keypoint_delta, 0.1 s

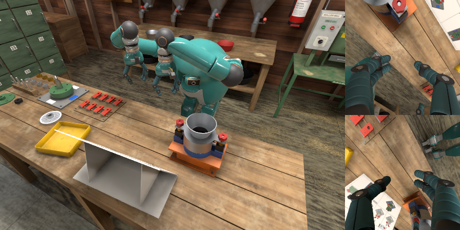R -182 459 804, 0 100 2, 85 -1 53, 50, tips 0 -34 145, 12 33 146, -12 33 146. L -29 459 693, 0 100 0, -94 0 -35, 50, tips 0 34 145, 12 -33 147, -12 -33 147. Base. Camera 726, 0 66 76, 100 1 0

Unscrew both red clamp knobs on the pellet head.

R501500500496500498503500503t500500500i500500500m500500500 L501500500495500499504500502t500500500i500500500m500500500 B511533514
